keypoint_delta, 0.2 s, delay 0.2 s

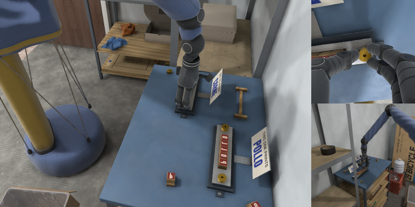R 117 710 738, -1 100 1, -43 1 -90, 13, tips 0 -18 175, 15 16 177, -15 18 177. Base. Camera 761, -1 70 71, 100 1 0

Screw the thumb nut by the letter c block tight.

R501500500504500476494499523t500527486i500478490m500477490 B500500500
